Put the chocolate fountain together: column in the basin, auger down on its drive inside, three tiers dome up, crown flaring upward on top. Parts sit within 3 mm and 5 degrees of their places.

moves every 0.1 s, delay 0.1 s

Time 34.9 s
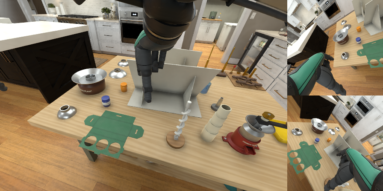C538 R506540315500600500483500599072t515488623i515605624m506544574r490540567l479539560e593512292 L409551303500600501518501402072t515512623i515394624m506457574r490460566l479461560e379553219

R503498545
R504499548
R504499549501500500500
R503499547
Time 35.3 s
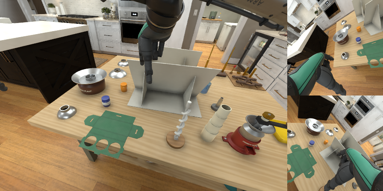C538 R507540334500600499483501599072t515488623i515606624m506544574r490540566l479539560e592515293 L409551303500600501518501402072t515512623i515394624m506457574r490460566l479461560e379553219

R503499544
R503500538
R503500532501500500500
R502500523
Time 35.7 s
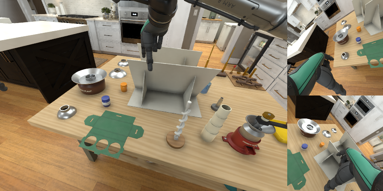C538 R508540351500600499483501599072t515488623i515606624m506544574r490540566l479539560e588517296 L409551303500600501518501402072t515512623i515394624m506457574r490460566l479461560e379553219

R501500516
R500500509
R500499503
hold
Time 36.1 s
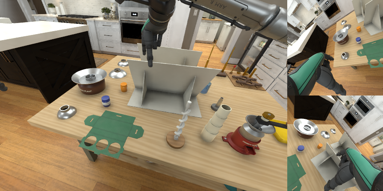C538 R509540358500600499483500599072t515488623i515606624m506544574r490540566l479539560e586517297 L409551303500600501518501402072t515512623i515394624m506457574r490460566l479461560e379553219

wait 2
R500499500 L500498499
R500494499e500494498 L500494499e500494498
R500485498501500500500e499488496 L500486499501500500500e501486497
R500477497e498482495 L501478498e501478496
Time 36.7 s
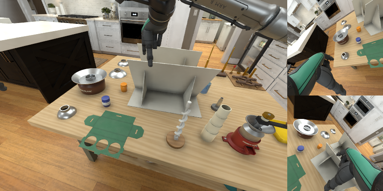C538 R509540358500600500483500599072t515488623i515606624m506544574r490540566l479539560e586517297 L409550303500600501518501402072t515512623i515394624m506457574r490460566l479461560e379552219

R500473497e496481495 L501473497e502477500
R500474499e496480495 L500474499e503478501
R500475501e497478495 L500475501e503478501
R500478501e498478494 L501478501e503478499
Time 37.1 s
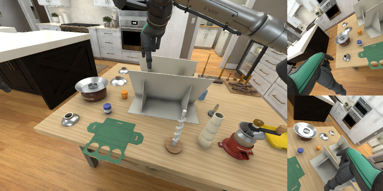C536 R508539362500600501483499599072t515488623i515606624m506544574r490540566l479539560e583519300 L408550307500600502518502402072t515512623i515394624m506457574r490460566l479461560e379553224

R500478500e498478494 L500478500e503478498
R500478500e498477494 L500478500e503478498
R500478500e498477495 L500478500e503477498
R500480500e498478495 L500479501e502478498
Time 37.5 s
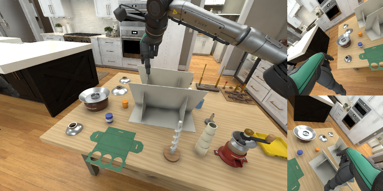C533 R506541367500600501483499598072t515488623i515606624m506544574r490540566l479539560e581521303 L407552312500600502518502402072t515512623i515394624m506457574r490460566l479461560e379556228

R500481501e498480496 L500480501e503480500
R500482501e497480496 L501482501e503481500
R500485501e498482496 L500485501e502481497
R500493501e499488498 L500492500499500500500e502487497
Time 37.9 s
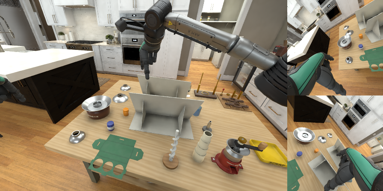C531 R506543372500600500483500598072t515488623i515606624m506544574r490540566l479539560e579523306 L407554317500600501518501402072t515512623i515394624m506457574r490460566l479461560e379558232

Re499496500 L500498500
hold
hold
R500498501500500500500
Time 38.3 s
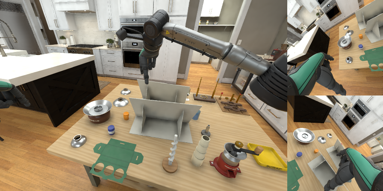C530 R505547374500600500483500598072t515488623i515606624m506544574r490540566l479539560e578525307 L406558319500600500518500402072t515512623i515394624m506457574r490460566l479461560e380560234

hold
R506503496t500505501i500496501 L508501500500502500500t500495501i500504501
R518512491t500510502i500490502 L524506503500505500500t500490502i500510502
R530522488t500512501i500489501 L539510507500508500500t500488501i500511501
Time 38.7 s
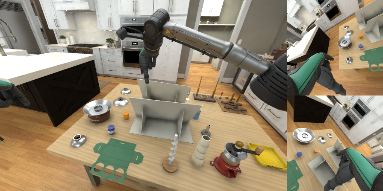C530 R506547373500600500483500598070t515489623i515604624m506544574r490540566l479539560e580525307 L407557319500600500517500402070t515511623i515396624m506457574r490460566l479461560e380560234

R537528486499500500500t500513500i500487500 L550512509501511501500t500487500i500513500
R540531484t500510500i500489500 L554514509500513500500t500490500i500511500
R540531483t500503500i500499500 L555514508500514500500t500489500i500512500
R540530483t500511500i500488500m500500499r500500499l500500499 L554513507500514500500t500488500i500512500
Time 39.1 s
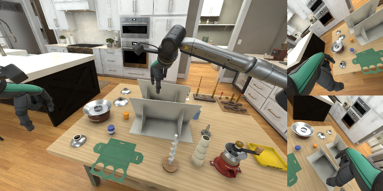C530 R520558368500600500483500599046t515505625i515588625m506544574r490540566l479539560e595531301 L426563322500600500502500400046t515495625i515412625m506457574r490460566l479461560e384565244

R539530482499500500500t500501500i500498500m500500501r500501500 L554513507501515500500t500489500i500512500
R540531482t500503500i500497500 L554513508501515499500t500490500i500505500
R540531483m500500501 L555513508500514499500t500493500i500505500
R540531483499500501500l501500501 L555513507500514500500t500494499i500510499r500500499l500500499
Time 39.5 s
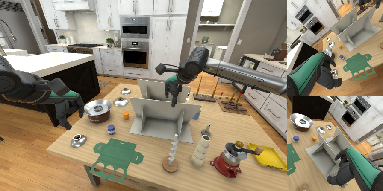C530 R537571361500600500483500599039t515509625i515583626m506544575r490541566l478539559e611538290 L449569326500600501481501402026t515482625i515426625m506457574r490460566l479461560e392570256

R540531482 L555512507500514500500t500501500i500501500r499500500
R540531482r500499500 L555512507500514499500t500493499i500507499
R539530482 L555512506501513499500t499500500i500497500
R539530483 L554512506501513500500t500501500l501500501
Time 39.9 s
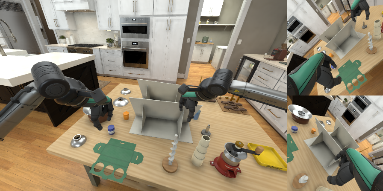C530 R554584353500600500483500599038t515510625i515583626m506544575r490541566l479539560e623543274 L472574330500600500462500408019t515477624i516431625m506457574r490460566l478461559e404573268

R538529483 L554512507501513500500t500503500r501500500
R534526484 L554512507500512499500
R528521486 L555512507500512499500
R522516490 L555512507501512499500
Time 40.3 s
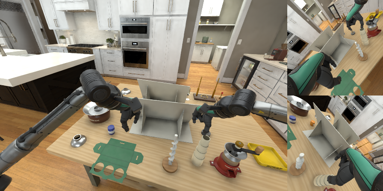C530 R569597346500600500483500599038t515510625i515583626m506544575r490540566l479539560e629543258 L495580333499600500445500416020t515478624i516428625m506457574r490460566l479461560e418575277

R516511493 L554512506501512499500
R510507495 L553512506500511499500
L552512506500510500500
L548511505501509500500
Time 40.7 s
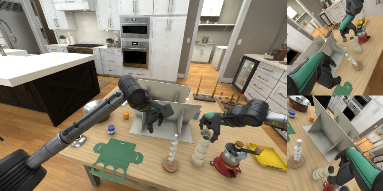C530 R577602343500600500483500599038t515510625i515583626m506544575r490540566l479539560e631543251 L518585335499600500431499427020t515478624i516428625m506457574r490460566l479461560e434574284

L541510504501507499500e527493506
L531508504501505499500e517488506
L521505503501504499500e508485506
L513503502e503488505
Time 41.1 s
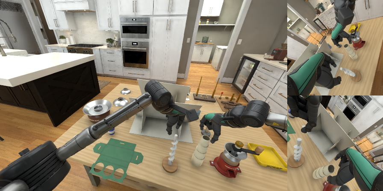C530 R577602343500600500483500599038t515510625i515583626m506544575r490540566l479539560e631543251 L536589337499600500424499435020t515478624i516428625m506457574r490460566l479461560e446571287

Le500495502
L500500501500500499500
hold
hold
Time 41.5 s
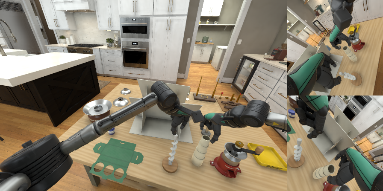C530 R577602343500600500483500599038t515510625i515583626m506544575r490540566l479539560e631543251 L540590338499600501422500437020t515478624i516428625m506457574r490460566l479461560e448567288

hold
L500512500t500496500i499504500e494497501
L500524501t500497500i500503500l500500499e492499500
L499526502t500499500i500501500e495504498
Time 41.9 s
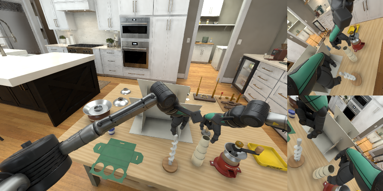C530 R577602343500600500483500599038t515510625i515583626m506544575r490540566l479539560e631543251 L540592338500600501422500437019t515477624i515429625m506457574r490460566l479461560e447567288

L499519501t500499500i500501500
L500510500t500495499i500506499m500500499r500500499
Lt500500501i500501500m500500501r499500500
L500500500t500496499i500504499m500500499r500500499
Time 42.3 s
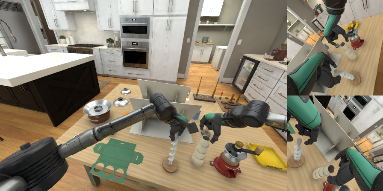C530 R577602343500600500483500599038t515510625i515583626m506544575r490540566l479539560e631543251 L539601339500600501422500437015t515474624i515432625m506457574r490460566l479461559e445569288

Lt500502501i500498501m500500501r500500501l500500501
R500502500t500501500i500498500 Lt500501500
R502512501t500503500i500496500
R504523502
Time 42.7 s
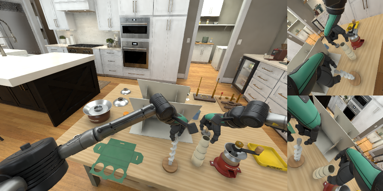C530 R577603343500600500483500599037t515511625i515582626m506544575r490540566l479539560e631543251 L539601339500600501422500437015t515474624i516432626m506457574r490460566l479461560e445569288

R503525502t500500499i500499500
R500520500t500507499i500493499m500500498r500500499l500500499
R499510500t500501500i500499500m500500499r500501500
R500504499t500506500i500494500r500500499
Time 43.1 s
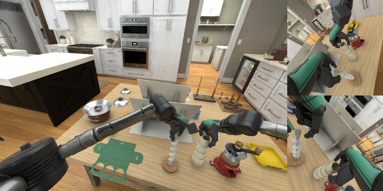C530 R578612344500600499483501599030t515515624i515576625m506544574r490540566l479539559e630544253 L539601339500600501422500437015t515474624i516432626m506457574r490460566l479461560e445569287

Rt500499500i500503500m500500501r499500500
hold
R500499500t500502500i500497500r500500501l500500501 Lt500497500i499504499
Rt500505500i500495500 Lt500495500i500506499
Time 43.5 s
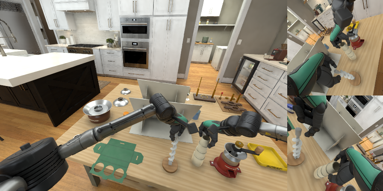C530 R578613344500600500483500599030t515516624i515578625m506544574r490540566l479539559e630544253 L539601339500600501422500437015t515474624i516432626m506457574r490460566l479461560e445569288

Li500506500
Rt500504500i500495500 Lt500496500
Rt500504500 Lt500496500i500504500
Ri500495500 Lt500496500i501506500
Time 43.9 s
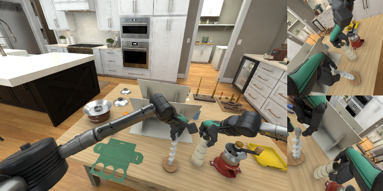C530 R578613344500600500483500599022t515521624i516571625m506544574r490540567l479539560e630544253 L539601339500600501422500437006t515469624i515438626m506457574r490460566l479461560e445569288

Rt499499500i499495500 Lt500496500
Rt500504499i500495499r500500499l500500499 Lt500496500
Rt501515497i502487496m500500497r500500497l500500498 Lt500496499i500504499r500500499l500500499
Rt502525493i503479492l501500497 Lt501492497i501509496m500500497r500500497l500500498
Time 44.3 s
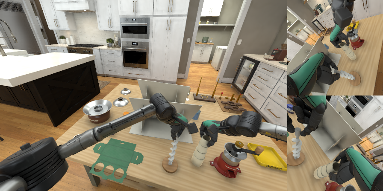C530 R578613344500600500483500599020t515521624i515568625m506544574r490540566l479539559e630544253 L539601339500600501422500437002t515466625i516441626m506457574r490460566l479461560e445569288

R500498500t502526493i503477492m500500497r500500497 L500498500t501489496i502513495l501500497
R500491500t502526492i503477492m500500497r500500497l501501497 L500492500i502511496m500500497r500500497
R500483500m500500497r500500497 L499484500t501488496i502511496m500500497r500500497l501499497
R499476501m500500497r500500497l500500498 L496478500m500500497r500500497
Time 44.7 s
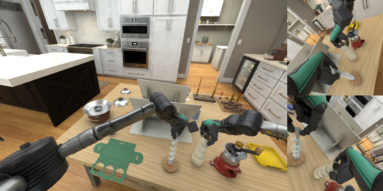C530 R578611344500600500483500599018t515523624i515567625m506544570r490540562l479540556e630544253 L539599339500600501422500437001t515465624i516443625m506457571r490460563l479461557e445569288

R497471502m500500497r500500497l500500498 L491475501m500500497r500500497l500500498
R492467506 L482474504500499500500m500500497r500500497l500500498
R488465510m500500497r500501497l500501498 L473474506
R484467513 L464473508500499500500t501492498i501508498m500500497r500499497l500499498
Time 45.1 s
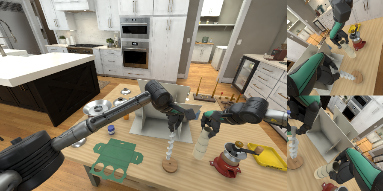C530 R576599346500600500483500599017t515524624i515568625m506544567r490540559l479540553e630543253 L534588340500600501423501436001t515465624i516443625m506456567r491460559l479460554e443565289

R482471514i504476492m500500497l500501498 L459472509t501493498i501507498m500500497l500499498
R483475513m500501498r499501499 L457472509500499500500t501492498i501508497
R485479512 L456473509t501491497i501510496m500499498r499499499l500499499
R487484510 L456473509t501489497i501511496r499498499e473488495
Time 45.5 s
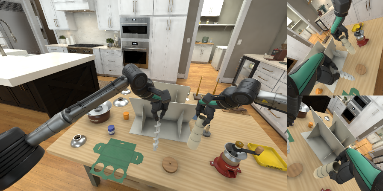C530 R569587351500600500483501599018t515524624i515568625m506545563r490541557l478541551e628543261 L517577343500600502424501435001t515466624i516443625m507456564r491459557l479459552e432562288

R489487508t501525493r500502499l500501499 L455474510500499500500t502488496i502511496
R492490505 L455475510
R494493504 L455476510500499500500
R497496502 L457478510500499500500r500499500
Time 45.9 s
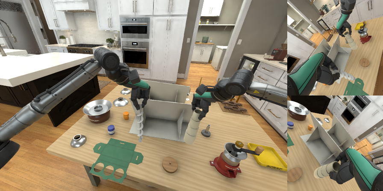C530 R565583354500600500483500599018t515524624i515568625m506545563r490543556l478542550e626543267 L498566347501600502424502435001t515465624i516443625m507455563r490458556l478458551e421557285

L460481509t501492498i501508498m500500499
L464483509500499500500t500495499i500505499m500500501
L468485508r500500501l500501501
L472487508500499500500i501506498m500500502r500501502
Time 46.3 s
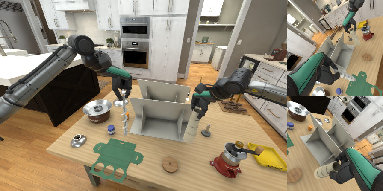C530 R564582354500600500483500599018t514524624i515568625m506545563r490543556l478542550e626543268 L482558351501600502425502433002t515465624i516442626m507455563r490457556l478458551e414554282

L476489507m500500502l501501502
L480490507500499500500
L485491505
L489493504
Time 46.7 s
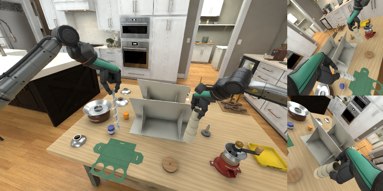C530 R564582354500600500483500599018t514524624i515568625m506545563r490543556l478542550e626543268 L472554354501600502426502433002t515466624i516442626m507455566r490458558l479460553e412552281

L492495502
L496498501
hold
hold
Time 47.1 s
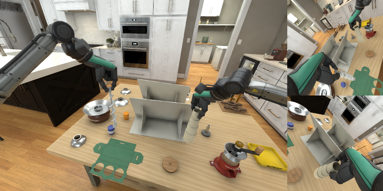C530 R564582354500600500483500599018t514524624i515568625m506545563r490543556l478542550e626543268 L469553355501600502426502433002t515466624i516442626m507455566r490458558l479460553e411551281

hold
hold
hold
B500503498
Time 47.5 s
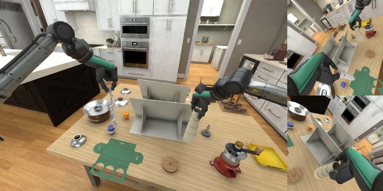C530 R565582354500600500483500599018t514524624i515568625m506545563r490543556l478542550e626543268 L469553355501600502426502433002t515466624i516442626m507455566r490458558l479460553e411551281

B500506496
B500510493
R498498499 B500513491
B500517488
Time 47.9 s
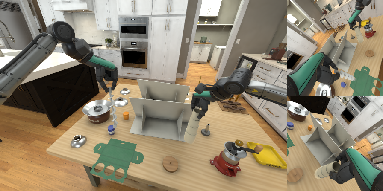C530 R564582354500600500483500599018t514524624i515568625m506545563r490543556l478542550e626543269 L469553355501600502426502433002t515466624i516442626m507455566r490458558l479460553e411551281

B500520486
B500523484
B500526482
B500529480
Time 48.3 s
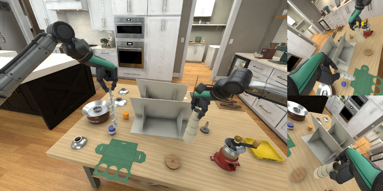C530 R564582354500600500483500599018t514524624i515568625m506545563r490543556l478542550e627543269 L469553355501600502426502433002t515466624i516442626m507455566r490458558l479460553e412551281

B500532478
B500535476
B501538474
B501541471
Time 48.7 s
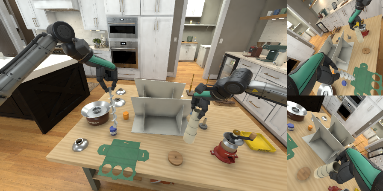C530 R564582354500600500483500599018t514524624i515568625m506545563r490543556l478542550e627543270 L469553355501600502426502433002t515466624i516442626m507455566r490458558l479460553e412551280

B501544469
B500547468
B501549467
B501551465
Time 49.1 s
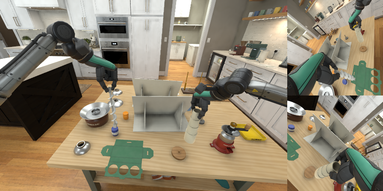C530 R564582354500600500483500599018t514524624i515568625m506545563r490543556l478542550e627543270 L469553355501600502426502433002t515466624i516442626m507455566r490458558l479460553e413551280

B501554463
B501556461
B502558459
B502560458
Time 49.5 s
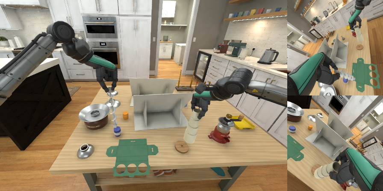C530 R564582354500600500483500599018t514524624i515568625m506545563r490543556l478542550e628543270 L469553355501600502426502433002t515466624i516442626m507455566r490458558l479460553e413551280

B501562458
B501563457
B502564455
B502566454
